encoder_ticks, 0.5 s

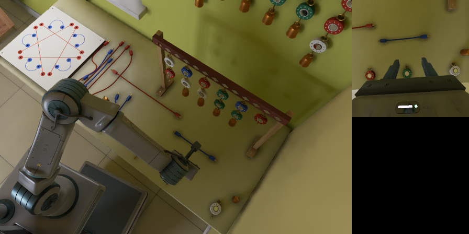R joints 7 42 -67 113 -108 -59 -100, 386 -393 125, 36 -6 -93, -18 -98 -1, 59. Torso joints 433. Base. Camera 188 -454 1131, 32 17 -93, 45 -90 -1
2131,2525,1283,3337,814,1371,911,59,433,0,0,2048

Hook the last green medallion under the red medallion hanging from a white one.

2080,2637,1261,3364,677,1377,994,59,433,0,0,2048
